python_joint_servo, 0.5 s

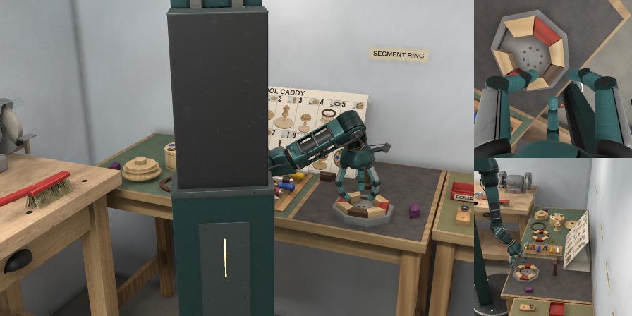R joints 92 11 110 39 -96 119, 136 -397 93, 2 -13 -99, -93 36 -6, 57, tips 0 -37 152, 32 18 152, -32 19 152. Torso joints 710. Base. Camera -1321 22 760, 94 -4 -35, -6 -100 -2
arm.servo_j([1.611, 0.186, 1.913, 0.678, -1.668, 2.080])
arm.gripper.move(0.057)
arm.move_thumb(0.000, -0.037, 0.152)
arm.move_index(0.032, 0.018, 0.152)
arm.move_middle(-0.032, 0.019, 0.152)
torso.move(0.710)
base.move(0.000, 0.000, 0.000)

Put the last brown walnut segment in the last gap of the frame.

arm.servo_j([1.577, 0.026, 2.100, 0.805, -1.624, 1.533])
arm.gripper.move(0.058)
arm.move_index(0.032, 0.019, 0.152)
